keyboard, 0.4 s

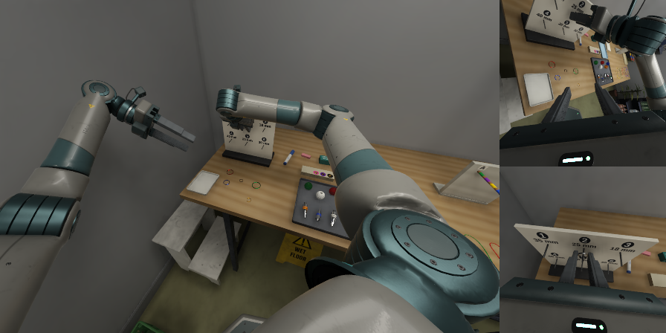R -19 382 713, 19 71 68, 94 7 -34, 24. L -217 321 494, 79 61 5, 60 -74 -30, 60. Camera 571, 0 66 75, 100 0 0

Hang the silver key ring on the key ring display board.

R> z36
